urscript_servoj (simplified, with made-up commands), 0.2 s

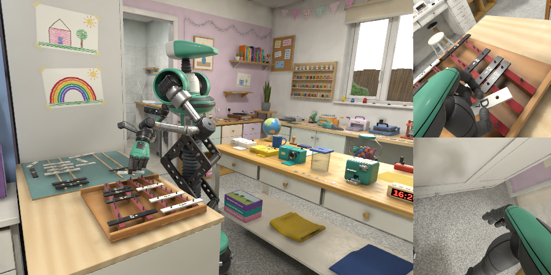R joints -15 8 0 138 0 -97 0, 316 -242 63, -24 -14 -96, 97 1 -24, 96, tips 15 -12 123, 21 106 124, 4 106 125, -13 107 122, -28 104 102. L joints -43 -2 72 126 16 -75 69, 6 635 77, 21 11 -97, 45 -89 0, 8, tips 18 -30 107, 19 -62 109, 7 -45 63, -10 -42 56, -22 -42 51. Torso joints 321. Base. Camera -570 1511 442, 28 -94 -20, -96 -29 3
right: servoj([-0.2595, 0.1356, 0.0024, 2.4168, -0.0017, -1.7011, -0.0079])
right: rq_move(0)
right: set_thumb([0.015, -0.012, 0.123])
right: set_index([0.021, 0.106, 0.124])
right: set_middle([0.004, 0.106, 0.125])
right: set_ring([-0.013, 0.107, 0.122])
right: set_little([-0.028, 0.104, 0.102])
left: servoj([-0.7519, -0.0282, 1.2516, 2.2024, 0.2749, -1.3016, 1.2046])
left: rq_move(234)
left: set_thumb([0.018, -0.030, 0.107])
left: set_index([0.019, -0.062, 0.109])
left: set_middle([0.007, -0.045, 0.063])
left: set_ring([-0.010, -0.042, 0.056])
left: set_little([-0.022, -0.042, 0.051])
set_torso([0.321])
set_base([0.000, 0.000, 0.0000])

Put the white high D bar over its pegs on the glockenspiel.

right: servoj([-0.2582, 0.1357, 0.0024, 2.4162, -0.0015, -1.7014, -0.0081])
left: servoj([-0.7412, -0.0319, 1.2643, 2.1937, 0.2084, -1.3781, 1.3296])
left: rq_move(255)
left: set_thumb([0.018, -0.039, 0.102])
left: set_index([0.020, -0.051, 0.103])
